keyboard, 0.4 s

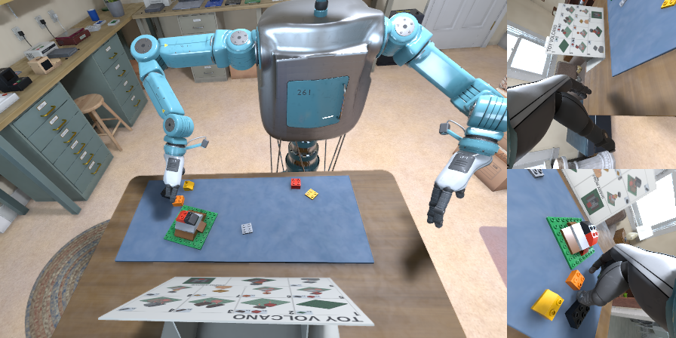R -315 623 491, -31 95 1, -4 0 -100, 29, tips 15 16 124, 15 77 125, 6 43 74. L 420 529 327, 20 94 -28, 81 0 58, 96, tips 15 12 123, 21 -106 124, 4 -106 125. Base. Camera 685, -6 73 68, 100 9 0

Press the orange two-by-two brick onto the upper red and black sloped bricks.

R> f28 s7 q2
